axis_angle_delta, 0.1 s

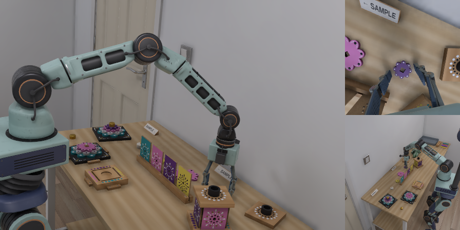R 559 -331 27, 0 0 -100, 45 -89 0, 75. Base. Camera -448 -1085 723, 66 67 -33, 73 -67 10

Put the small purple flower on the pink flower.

position: 0.0 0.0 -0.4; rotation: -0.46 -0.88 -0.09 0.1
